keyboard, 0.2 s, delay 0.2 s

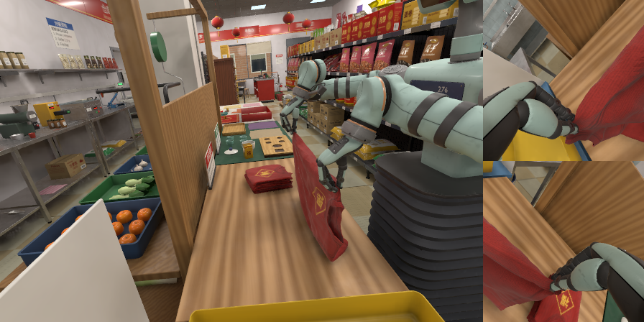R 162 224 799, 14 99 0, -99 14 -4, 0, tips 14 35 106, 19 45 106, 3 43 106. L 185 265 459, 14 99 0, 99 -14 3, 0, tips 13 -30 106, 19 -42 105, 3 -43 106. Base. Camera 1333, -4 37 93, 99 10 0

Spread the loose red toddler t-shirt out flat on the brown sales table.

R> a13 f11 L> a12 f11 j1
